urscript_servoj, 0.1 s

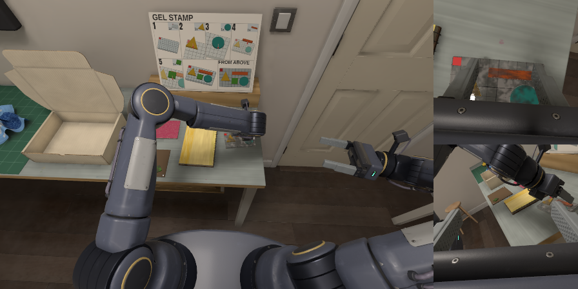R joints 66 26 20 105 47 90 58, 373 -298 210, 29 95 -7, 90 -30 -32, 110. L joints -14 70 35 81 84 -64 98, 577 -77 39, 55 9 -83, 15 -99 -1, 65. Torso joints 478. Base. Camera 46 1 682, 58 3 -81, 5 -100 0
servoj([1.1461, 0.4599, 0.3553, 1.8393, 0.8250, 1.5783, 1.0190]) # right
rq_move(0) # right
servoj([-0.2369, 1.2203, 0.6132, 1.4218, 1.4620, -1.1127, 1.7085]) # left
rq_move(105) # left
set_torso([0.478])
set_base([0.000, 0.000, 0.0000])

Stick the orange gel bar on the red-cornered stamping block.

servoj([1.1459, 0.4609, 0.3551, 1.8391, 0.8247, 1.5775, 1.0185]) # right
servoj([-0.1935, 1.1906, 0.6202, 1.4782, 1.4433, -1.1343, 1.6983]) # left
set_base([0.000, 0.000, -0.0001])
